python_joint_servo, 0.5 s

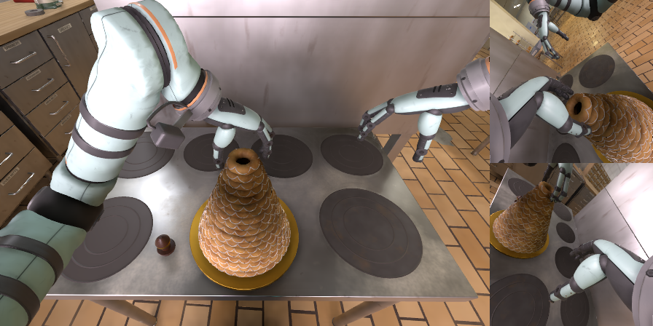R joints 58 57 4 115 135 -133 51, 480 -247 272, 0 -1 -100, 64 77 -1, 76, tips 13 -5 105, 18 83 106, 4 84 106. L joints 77 25 -20 112 118 -131 57, 458 2 262, 1 -2 -100, -35 94 -2, 66, tips 13 0 104, 18 -79 105, 3 -79 105. Torso joints 162. Base. Head 0 33. Camera 205 -1 516, 69 0 -72, 0 -100 0
right.servo_j([1.008, 0.988, 0.068, 2.002, 2.353, -2.328, 0.886])
right.gripper.move(0.076)
right.move_thumb(0.013, -0.005, 0.105)
right.move_index(0.018, 0.083, 0.106)
right.move_middle(0.004, 0.084, 0.106)
left.servo_j([1.340, 0.443, -0.346, 1.957, 2.066, -2.283, 0.987])
left.gripper.move(0.066)
left.move_thumb(0.013, 0.000, 0.104)
left.move_index(0.018, -0.079, 0.105)
left.move_middle(0.003, -0.079, 0.105)
torso.move(0.162)
base.move(0.000, 0.000, 0.000)
head.move(0.000, 0.573)

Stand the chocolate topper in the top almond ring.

right.move_index(0.018, 0.084, 0.105)
left.servo_j([1.385, 0.458, -0.338, 1.939, 2.112, -2.299, 1.014])
left.move_middle(0.003, -0.078, 0.105)
